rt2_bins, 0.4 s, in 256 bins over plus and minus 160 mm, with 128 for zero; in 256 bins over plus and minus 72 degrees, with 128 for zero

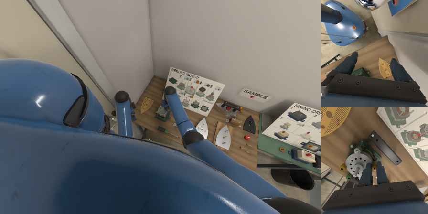R 475 138 102, 0 0 -100, 82 -58 0, 17. L 298 351 157, 1 0 -100, 61 79 0, 94. Base. Camera 88 26 903, 41 19 -89, 42 -91 0

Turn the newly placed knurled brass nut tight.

0 128 128 128 128 128 128 182 128 128 128 128 128 128 1 128 128 128
